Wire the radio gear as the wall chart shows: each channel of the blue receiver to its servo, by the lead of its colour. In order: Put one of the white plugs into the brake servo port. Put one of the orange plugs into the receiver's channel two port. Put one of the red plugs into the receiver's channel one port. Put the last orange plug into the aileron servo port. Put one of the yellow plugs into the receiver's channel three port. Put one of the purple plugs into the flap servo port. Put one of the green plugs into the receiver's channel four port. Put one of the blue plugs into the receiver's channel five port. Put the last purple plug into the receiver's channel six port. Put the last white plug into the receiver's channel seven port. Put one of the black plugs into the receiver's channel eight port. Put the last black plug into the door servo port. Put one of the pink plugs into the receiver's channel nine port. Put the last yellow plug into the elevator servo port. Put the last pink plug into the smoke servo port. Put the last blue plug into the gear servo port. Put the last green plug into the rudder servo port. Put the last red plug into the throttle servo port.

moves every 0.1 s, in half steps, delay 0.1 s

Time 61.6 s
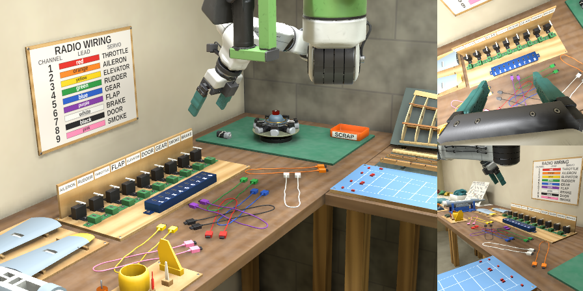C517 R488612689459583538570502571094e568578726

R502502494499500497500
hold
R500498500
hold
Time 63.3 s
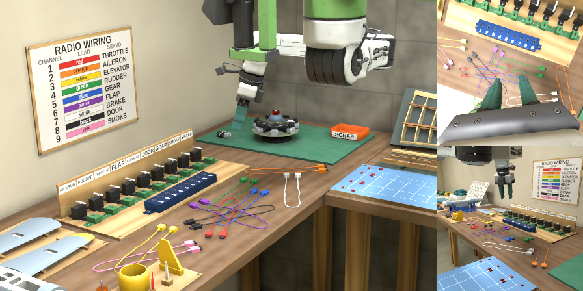C517 R509631708473596501503500600032e607580715

R548542546506436473500
R549542544510436474500
R548542546513436477500
R548542546515436478500
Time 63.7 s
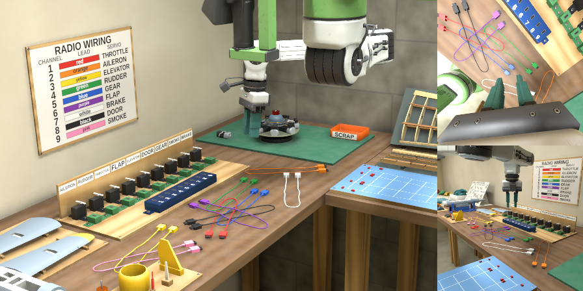C517 R520640718493600497457500590028e606576716

R548542546517436478500
R550544549520438483500
R552546549521438486500e523496488
R555550553523440488500
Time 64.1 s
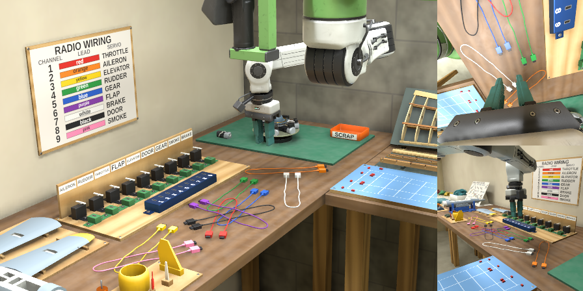C517 R531650728507599510420500560028e607573716

R555552553522444490500
R552550549519452493500
R544544541516462496500
R533534529511476499500
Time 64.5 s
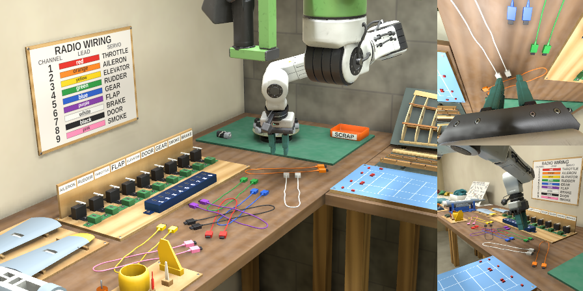C517 R544663741506595530402500519028e615573711

R521522519506488500500
R512510510
R505504504
R500500500500500500500
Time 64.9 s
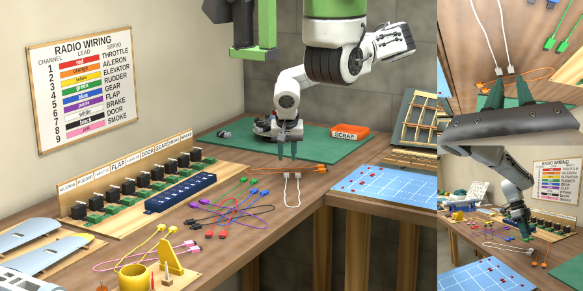C517 R548667744503594534401500510028e618574709

hold
hold
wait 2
R498512506509498499497
R498528514521496498500
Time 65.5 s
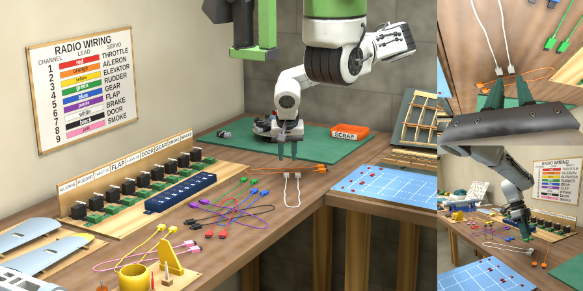C517 R548667744503594534401500510028e618574709

R497544518530496497500
R497554518532496497500e488564498
R496548511526496498500
R498536506515498498500
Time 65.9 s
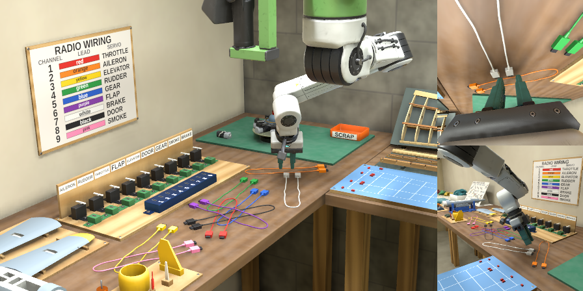C517 R547676748504586551400500507025e615582710

R499522502506500500500
R500512500
R501506498
hold
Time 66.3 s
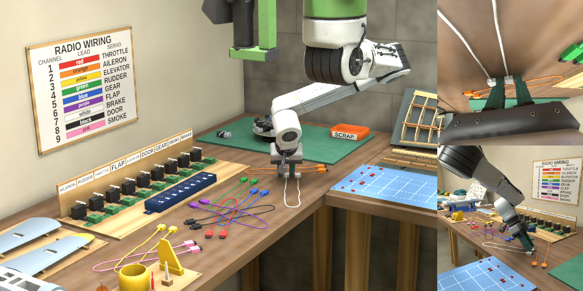C517 R547682749504582557400500506025e614588709

hold
R500498500500500500475
hold
hold
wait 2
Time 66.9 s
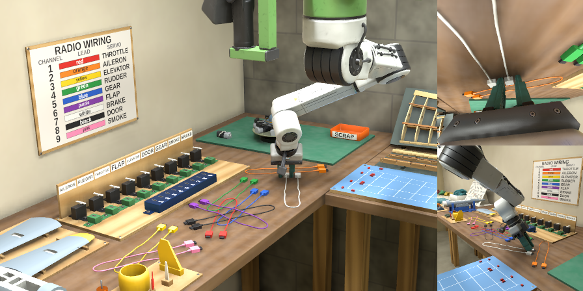C517 R547682749504582557400500506019e614588709

hold
hold
hold
R500490500
R500478500
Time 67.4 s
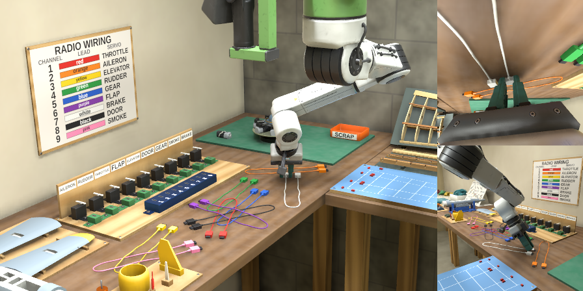C517 R547682749504582557400500506017e614588709

R498458499498506499500
R496438499498516499500
R492416500496528501500e492466512
R490402499496540501500e482468517
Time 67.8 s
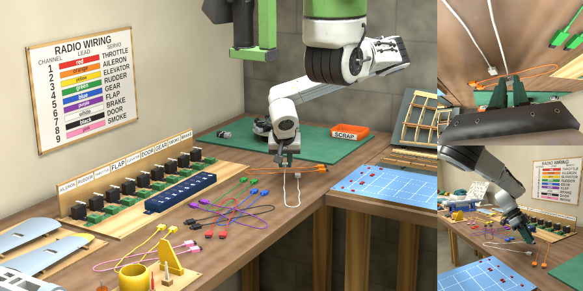C517 R546671748508583556401500515017e614583710

R488404498493554502500
R485414500493568502500
R485432500492580504500
R486452498492586504500e433486534
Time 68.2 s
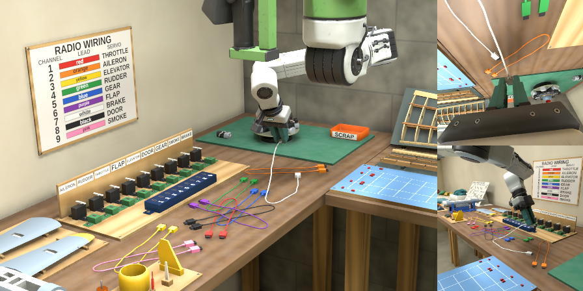C517 R543651748528586543417500555017e608578715

R488468498494590505500e424448535
R488478498496594505500e430438531
R490484499498594506500
R490484499498594506500
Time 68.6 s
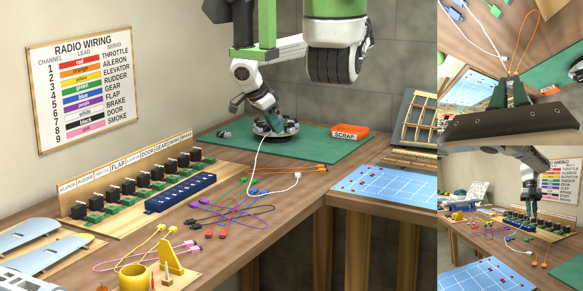C517 R541645748545588514471500596017e593570722

R492484500500594506500
R490486499502594507500
R490486499502594507500
R490486499503594505500e504450499
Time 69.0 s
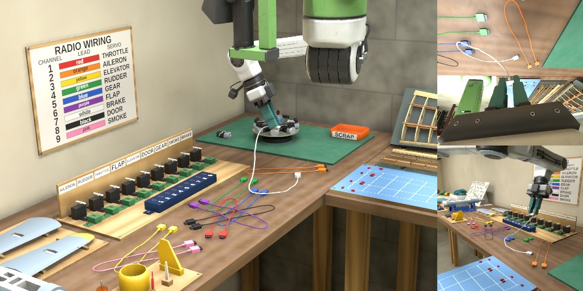C517 R538642748539590482541500591017e589574723

R492486500505594504500e515448498
R491482501507594504500
R490488499507592504500
R487486502510590503500
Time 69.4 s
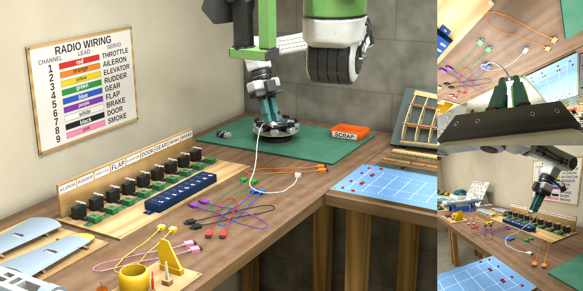C517 R536638748516592465590500543017e592569722

R476494511518582503500
R462502522527570502500
R446512533539554497500e495500503
R434520544549544490500
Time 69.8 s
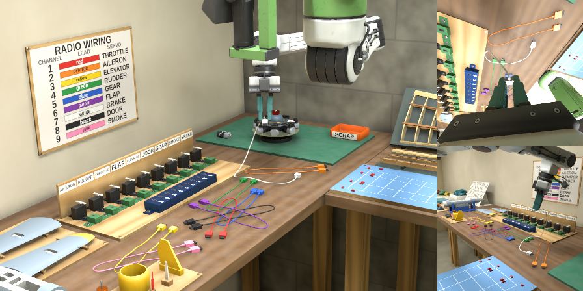C517 R530638751497597477599500487017e600569719

R421528551557534484500
R415532558562526482500
R410534560561524477500
R410534560561524473500
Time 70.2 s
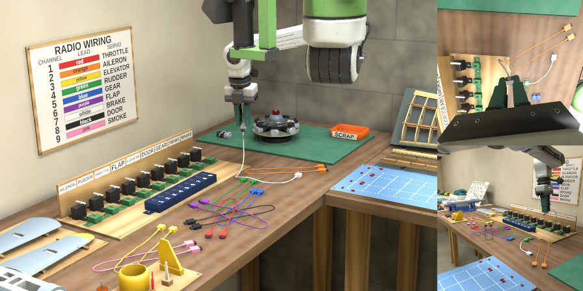C517 R513645763508598519593499462017e586565724

R415536559559522470500
R422540555558520470500
R433548546551516470500
R445554537544512472500
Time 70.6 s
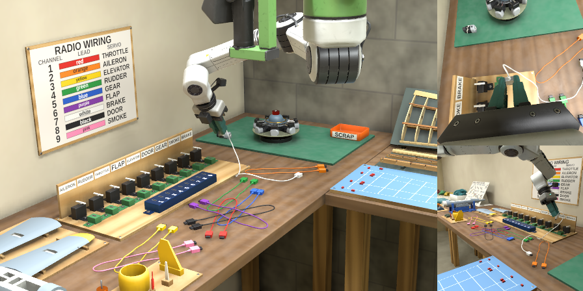C517 R495654775533578553585500447017e551567726

R463552526534506479500
R477546514524502484500
R491532508514500490500
R497522501
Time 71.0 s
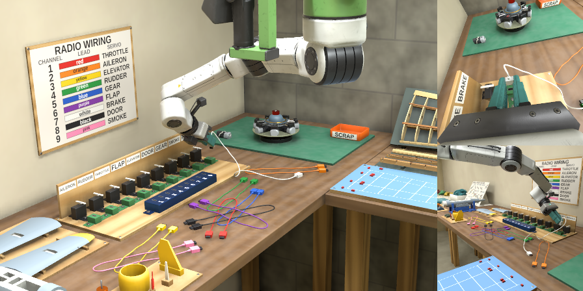C517 R487665780546559567582500443017e524583717

R502510501503500499500
hold
hold
hold
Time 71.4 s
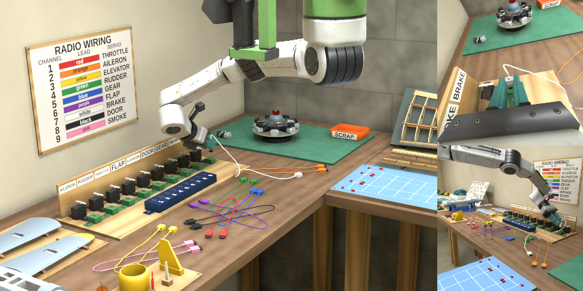C517 R487666780546558567582500443017e523584716

hold
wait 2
R496510501495500494500
R493520502493500489500
R494526500491500487500
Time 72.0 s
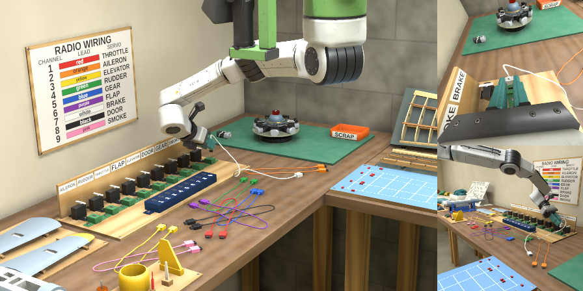C517 R487667780547558566582498443017e522585716

R497522501493498489500
R497516501496498492500
R497508501
R497504501501500503500
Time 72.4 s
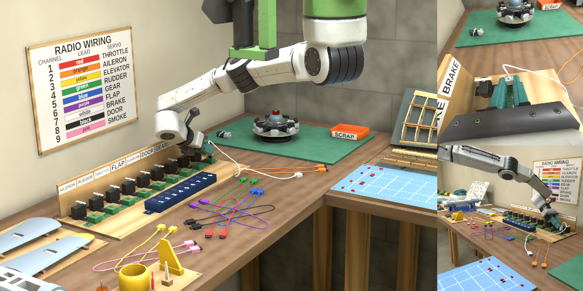C517 R486672781552557564582489444017e516592711

R497504501504500508500
R502506501509500513500
R505508497510500516500
R505510497505500512500
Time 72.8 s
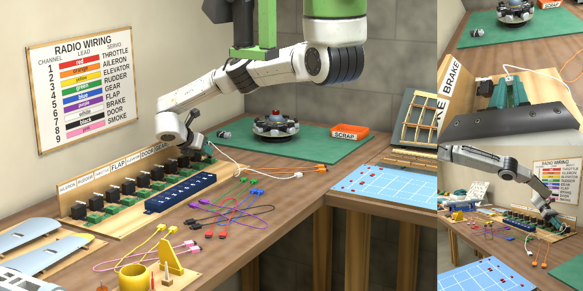C517 R486672781550557566582494443017e517591712

R503514499501500504500
R503516499499500502500
R501518498
hold
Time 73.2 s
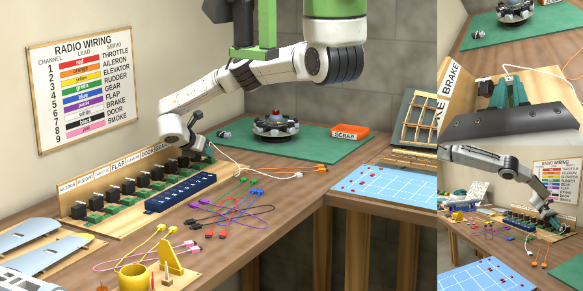C517 R486673781547556568582500443017e519591713

hold
R502504501
R502498501
hold
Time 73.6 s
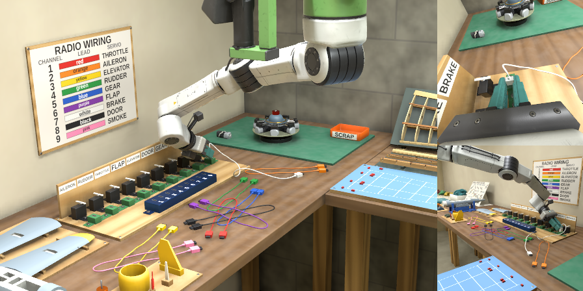C517 R486674781547557568582500443017e519591713

R503496499
hold
hold
R500498500500500500500
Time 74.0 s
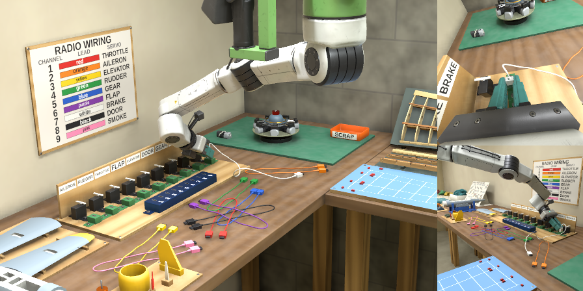C517 R486674781546558567583500444017e520590713

hold
hold
hold
R501498498500500500511
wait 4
R500500500
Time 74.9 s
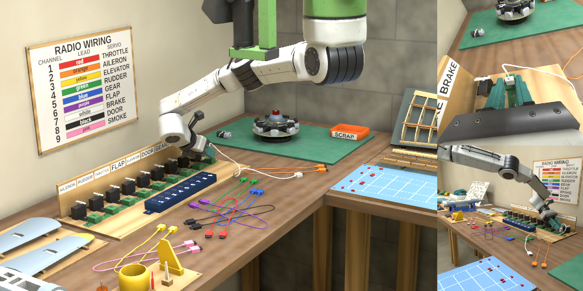C517 R486674780546558567583500444028e520590713

hold
hold
R493488489
R486476477
R482458465500498500500
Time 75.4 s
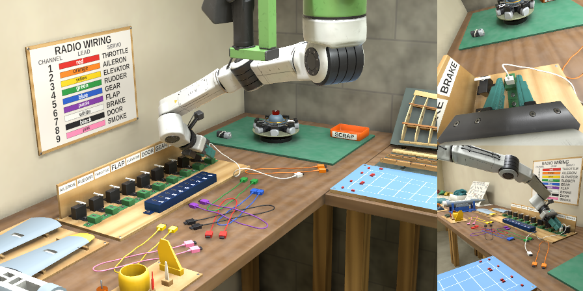C517 R486673780546558567583500444028e520590714

R486444456497494501500
R501434456492484506500
R523434461485476508500
R553446472479464508500
